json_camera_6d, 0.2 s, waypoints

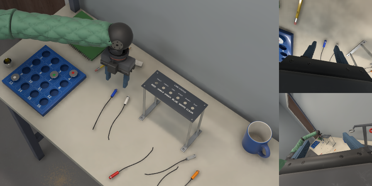R 324 339 724, -15 -80 58, 95 5 31, 110. L -80 -46 1459, -8 64 76, 88 41 -25, 59. Camera 1278, 0 -52 -85
{"right": {"position": [0.324, 0.339, 0.724], "rotation": [0.278, -0.594, -0.755, 0.949, 0.052, 0.310], "gripper": 0.110}, "left": {"position": [-0.080, -0.046, 1.459], "rotation": [0.469, -0.651, 0.598, 0.880, 0.405, -0.248], "gripper": 0.059}}

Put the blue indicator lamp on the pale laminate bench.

{"right": {"position": [0.323, 0.339, 0.723], "rotation": [0.279, -0.595, -0.754, 0.949, 0.051, 0.310], "gripper": 0.110}, "left": {"position": [-0.085, -0.059, 1.421], "rotation": [0.475, -0.729, 0.493, 0.880, 0.408, -0.245], "gripper": 0.078}}
